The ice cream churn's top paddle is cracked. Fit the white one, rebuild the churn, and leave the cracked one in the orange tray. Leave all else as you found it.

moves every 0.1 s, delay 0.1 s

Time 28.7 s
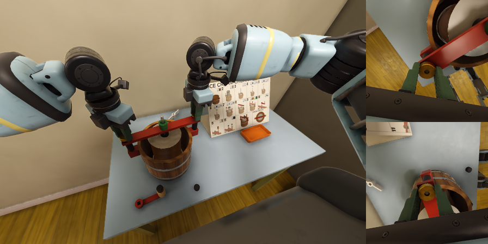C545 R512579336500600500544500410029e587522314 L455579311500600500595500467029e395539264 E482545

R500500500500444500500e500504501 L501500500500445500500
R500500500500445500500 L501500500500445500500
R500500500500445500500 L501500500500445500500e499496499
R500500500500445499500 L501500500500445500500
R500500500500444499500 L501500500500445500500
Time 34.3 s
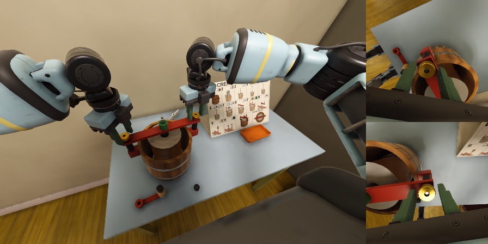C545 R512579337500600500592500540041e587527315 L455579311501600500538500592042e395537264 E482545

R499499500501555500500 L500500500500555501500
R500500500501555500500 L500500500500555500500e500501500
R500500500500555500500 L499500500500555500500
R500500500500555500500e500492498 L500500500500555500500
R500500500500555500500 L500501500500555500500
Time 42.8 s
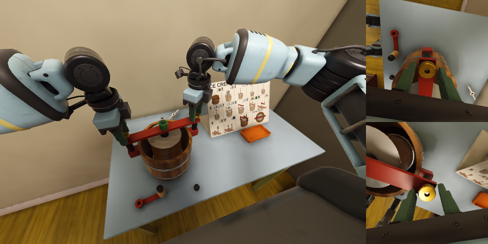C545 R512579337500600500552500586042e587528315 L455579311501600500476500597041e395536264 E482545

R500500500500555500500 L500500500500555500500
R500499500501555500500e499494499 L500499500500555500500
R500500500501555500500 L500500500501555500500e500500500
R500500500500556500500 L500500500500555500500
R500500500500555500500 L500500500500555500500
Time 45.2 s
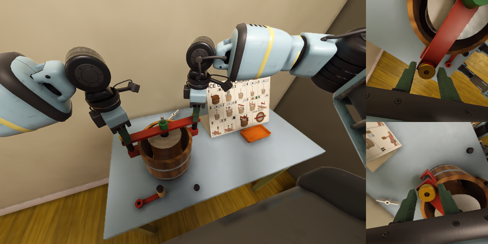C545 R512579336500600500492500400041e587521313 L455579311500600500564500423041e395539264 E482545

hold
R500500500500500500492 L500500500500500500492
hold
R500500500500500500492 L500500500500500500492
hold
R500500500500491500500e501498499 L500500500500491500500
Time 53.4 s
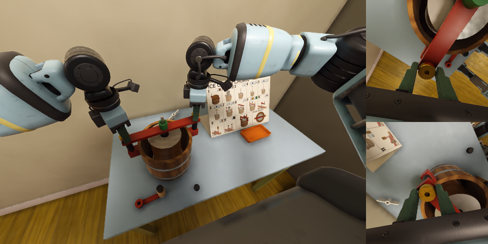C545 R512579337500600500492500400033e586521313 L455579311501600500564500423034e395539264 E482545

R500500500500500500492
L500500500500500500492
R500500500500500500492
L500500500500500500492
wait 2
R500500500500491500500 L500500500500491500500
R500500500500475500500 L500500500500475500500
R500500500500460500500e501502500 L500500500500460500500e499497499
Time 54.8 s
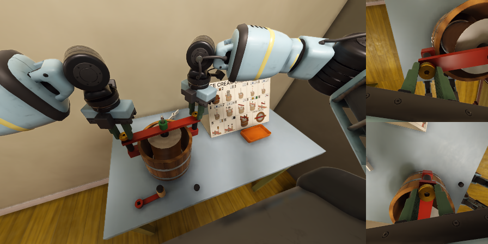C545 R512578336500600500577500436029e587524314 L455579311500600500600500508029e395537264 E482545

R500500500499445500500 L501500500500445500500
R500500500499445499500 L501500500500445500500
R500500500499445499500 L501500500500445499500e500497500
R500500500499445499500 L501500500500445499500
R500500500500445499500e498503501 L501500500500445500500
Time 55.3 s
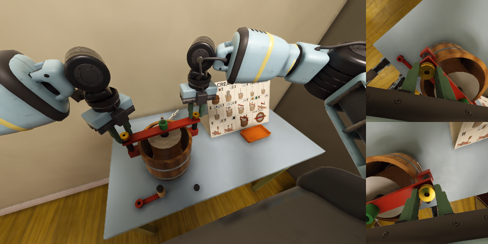C545 R512579336499600500594500534029e587527315 L455579311500600500543500590029e395536264 E482545

R500500500500445499500 L502500500500445499500
R500500500500444499500 L502500500500444499500e501495500
R500500500500444499500 L501500500500444499500
R500500500500445499500 L501500501500445499500
R500500500500445499500 L501500501500445500500e499496499
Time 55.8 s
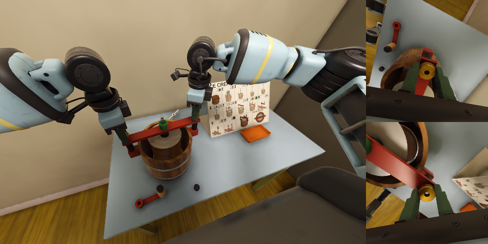C545 R512579337499600500517500598029e587530315 L455579311500600500443500582029e394535263 E482545

R500500500500444499500e498502501 L501500501500445500500
R500500500500445499500 L501500501500445499500
R500500500500445500500 L501500501501445499500
R500500500500444500500e498502501 L501500501500444500500
R500500500500445499500 L501500501500445499500
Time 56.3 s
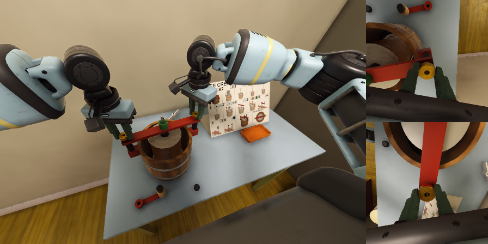C545 R512578336500600500431500572029e587532315 L455579311500600500400500503029e395532263 E482545

R500500500500445500500 L501500501501445499500e500494499
R500500500500445500500 L501500501500445500500
R500500500500445499500 L501500501500445500500
R500500500500445499500e500501500 L500500501501445500500
R500500500500445499500 L500500501501445500500
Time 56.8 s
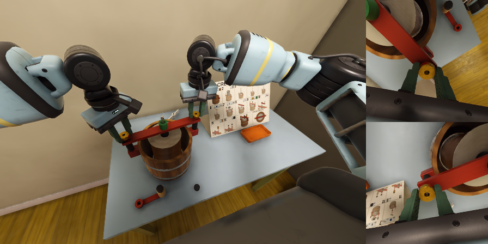C545 R512578336500600500406500466029e587533316 L455578311500600500457500410029e395530263 E482545

R500500500500448499500 L500500501500448500500e500495500
R500500500500454499500 L500500500500454500500
R500499500500467499500 L500499500501467500500
R500498500500485499500 L500497500500485500500
R500497500
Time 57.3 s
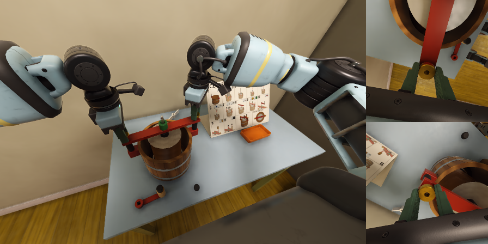C545 R512578336499600500465500406029e587535316 L455579311500600500541500409029e395528262 E482545

L500496500
hold
hold
R500497500500500500513 L500496500501500500512
hold
R501499500500500499500
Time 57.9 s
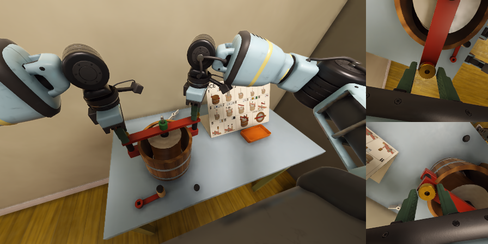C545 R512578337499600500468500405042e587535316 L455578311501600501544501410041e395528262 E482545

L500502500
R500501500500509499500 L500502500499509500500e501498500
R500501500500525500500 L500501500499525500500
R500500500500540500500e502496499 L500500500500540500500
R501500500500549500500 L500501500500549500500
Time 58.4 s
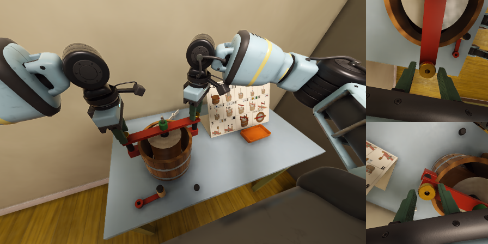C545 R512578337500600500445500416042e586535316 L455578311501600500520500402041e395527262 E482545

R500500500501553500500 L500501499500553500500
R500501500500555500500 L500500500501555500500e499503500
R500501500500555500500e501494499 L500500500500555500500
R500500499500556500500 L500500500500555500500
R500499500501556500500 L500501500500556500500
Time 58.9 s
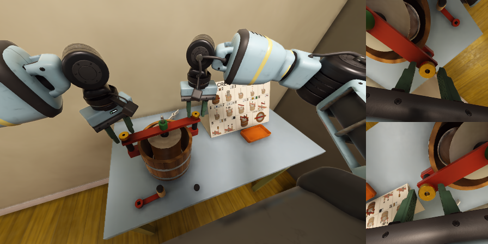C545 R512578337500600500400500502042e587532316 L455578311501600500427501431041e394530263 E482545

R500501500501555500500 L500501500500555501500e499504500
R500501500501555501500 L500501500500555501500
R500500500500555501500e501495499 L500500500500555500500
R500499500500555500500 L500499500500555500500
R499500500500555500500 L500500500500555500500
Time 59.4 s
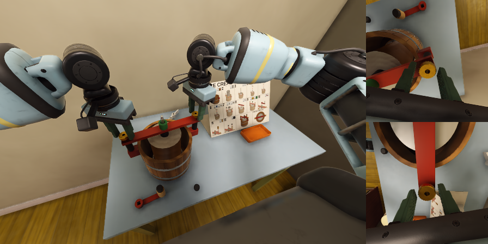C545 R512578337500600500452500588042e587531315 L455578311500600500404500529041e395533263 E482545

R500501500500555500500 L500502500500555500500e501502501
R500500500500555500500 L500501500500555500500
R500500500501555500500e500495499 L500500500501555500500
R500501500501555500500 L500500500500555500500
R500500500500555500500e500495499 L500500500500556500500
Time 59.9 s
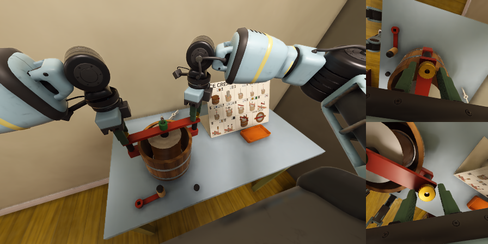C545 R512579337500600500552500586042e587529315 L455579311501600500476500597041e395535264 E482545

R500500500500555500500 L500500500500556500500
R500500500501556500500 L500500500500555500500e501501501
R500500500501555500500e501492498 L500501500501555500500
R500500500500555500500 L500501500501555500500
R500500500500555501500 L500500500500555500500
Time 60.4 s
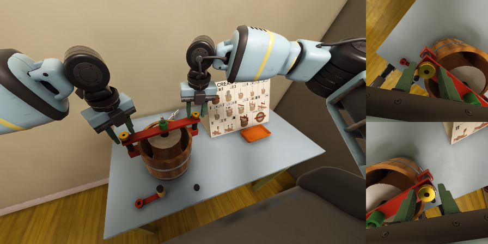C545 R512578337500600500600500499042e587526314 L455579311501600500572499569041e395537264 E482545

R500501500500555500500 L500500500500555501500e501501501
R500500500500555500500 L500500500500555500500
R500500500500555500500e500492498 L500500500500555500500
R500501500500555500500 L500501500500555500500
R500500500500552500500 L500501500500552500500
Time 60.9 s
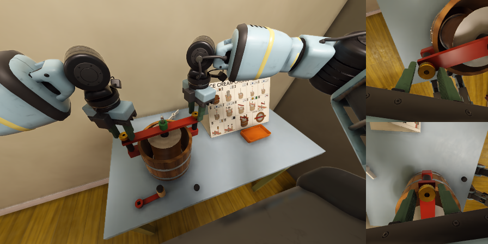C545 R512579337500600500549500413042e587523314 L455579311500600500596500472041e395538264 E482545

R500500500500546500500 L500501500500546500500e500499500
R500500500500532500500 L500500500501532500500
R500500500500515500500 L500499500500515500500
R500500500
hold
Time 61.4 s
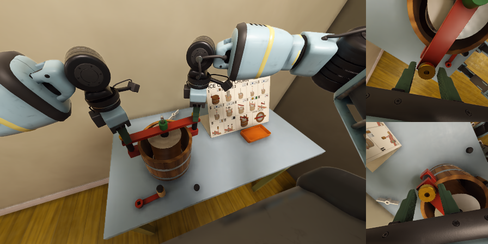C545 R512579337500600500491500400042e587521313 L455579311500600500564500423041e395539264 E482545

hold
R500500500500499500492 L500500500500499500492
hold
R500500500500500500492 L500500500500500500492
hold
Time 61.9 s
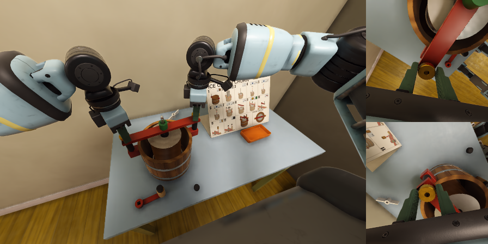C545 R512579337500600500492500400030e587521313 L455579311500600500565500424029e395539264 E482545

R500500500500500500492 L500500500500500500492
hold
R500500500500500500492 L500500500500500500492
hold
R500500500500491500500 L500500500500491500500
R500500500500475500500 L500500500500475500500
R500500500500461500500 L500500500500461500500
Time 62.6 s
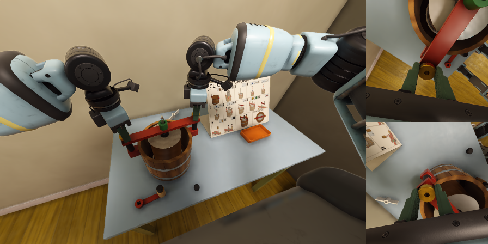C545 R512579337500600500498500400029e587521313 L455579311500600500568500427029e395539264 E482545

R500500500500451500500e500503501 L500500499500451500500e500497500
R500500500500447500500 L500500499500446500500
R500500500500445500500 L500500499500445500500
R500500500500444500500 L501500499500445500500e499497499
R500500500500445500500 L501500499500445500500
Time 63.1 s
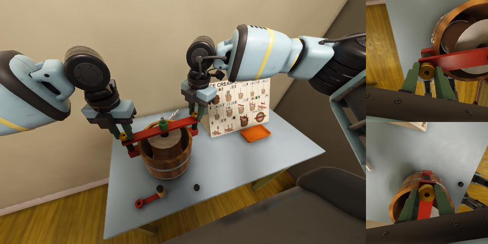C545 R512579336500600500577500436029e587524314 L455579311500600500600500509029e395538264 E482545

R500500500500445500500 L501500499500445500500
R500500500500445500500e499503501 L501500499500445500500e499497499
R500500500500445500500 L501500500500445500500
R500500500500445500500 L502500500500445500500
R500500500500445499500 L502500500500445500500e501495500
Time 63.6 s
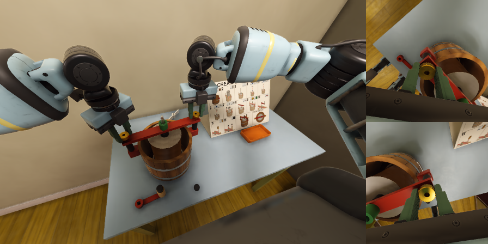C545 R512579336500600500594500534029e587527315 L455579311500600500543500590029e395536264 E482545

R500500500500444499500 L502500500500445500500
R500500500500444499500 L502500500500445500500
R500500500500445499500 L502500500500445500500e500498500
R500500500500445499500e499502501 L502500501500445499500
R500500500500445499500 L502500501500445499500
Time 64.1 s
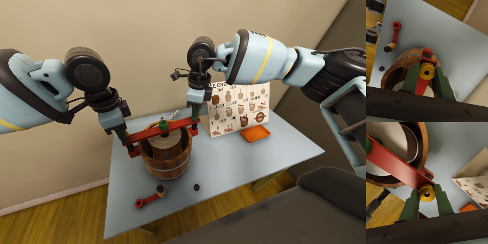C545 R512579337500600500517500598029e587530315 L455579311500600500443500582029e395535264 E482545

R500500500500445499500 L502500501500445500500e501494500
R500500500500445500500 L501500501500445499500
R500500500499444500500e500500500 L501500501500445499500
R500500500499445499500 L501500501500445500500
R500500500500445499500 L501500501500445500500
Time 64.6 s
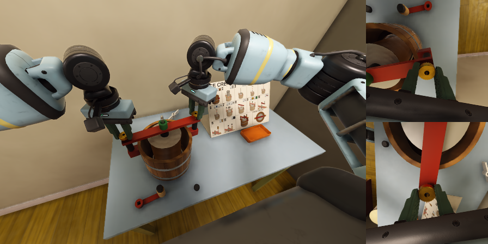C545 R512579337500600500424500564029e587531315 L455579311500600500400500492029e394532263 E482545

R500500500500445499500 L501500501501445499500
R500500500499444499500 L501500501501444499500e500493499
R500500500499445499500 L500500501500445500500
R500500500500445499500e500500500 L500500501500445500500
R500500500500445499500 L500500501501445499500
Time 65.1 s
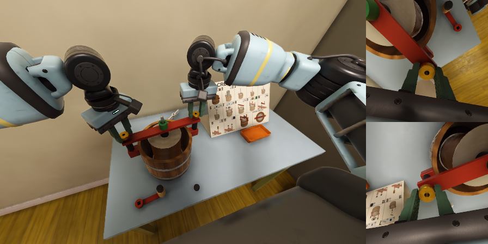C545 R512578337499600500406499466029e587534316 L455579311500600500456500410029e395530263 E482545

R500500500500448499500 L500500500500448500500
R500500500500454500500 L500500500500454500500e500495500
R500499500500468500500 L500499500500468500500
R500498500500486500500 L500497500500485500500
R500497500500496500500 L500497500
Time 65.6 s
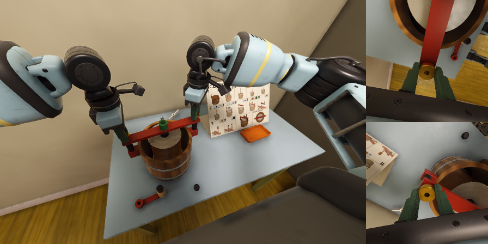C545 R512578337500600500465500406029e587535316 L455579311500600500541500409029e395528262 E482545

hold
hold
hold
R500494500 L500494500
R501486500500501500500 L498487501
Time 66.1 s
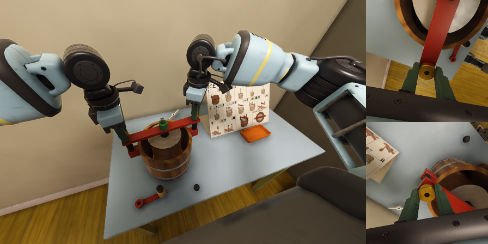C545 R512578337500600500468500405029e587534316 L455578311500600500544500410029e395528262 E482545

R507476501500503500500 L491484505
R515471503500505500500 L482487511e496494495
R526476505500508500500 L473499518e494500495
R534488506499509500500 L467514522e493507496
R538506507499511500500 L467530521
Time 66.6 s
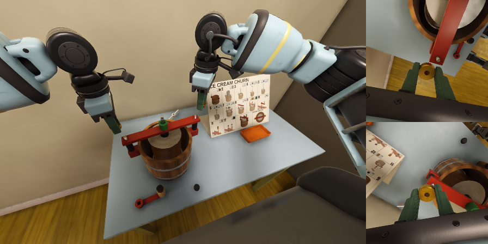C545 R519566338500600500461500408029e591530314 L448573316500600500544500410029e394525261 E482545

R537523507500513500500 L471540519
R532539505500514499500 L477548515
R526549504500515499500e525519489 L483552512501499500500
R519553503500516500500e519519491 L487554509
R515555502500517500500e514520493 L490555506e501525502
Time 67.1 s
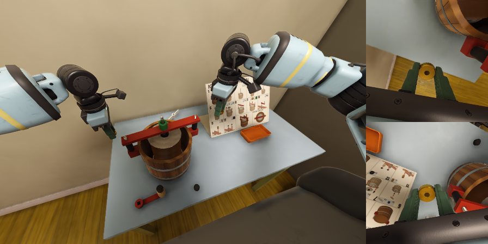C545 R537581341500600500440500420029e606537308 L434595325501600500545500410029e391537261 E482545

R511556502500516500500 L493555504e503524502
R508556501501515500500 L496554504e506525504
R506557501501515500500 L498551502
R504555501500514500500 L499543501
R502551500500511500500 L500531500
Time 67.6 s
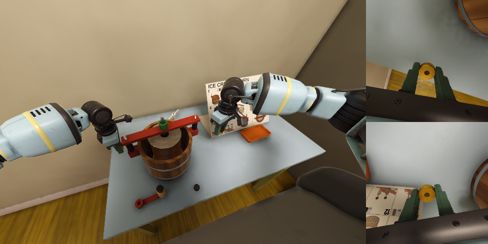C545 R543611342500600500418500442029e611548305 L430625328501600500545500411029e393552262 E482545

R502546500501508500500 L500521500
R501534500501505500500 L500513500
R500522500 L500508500
R500513500 L500504500
R500509500
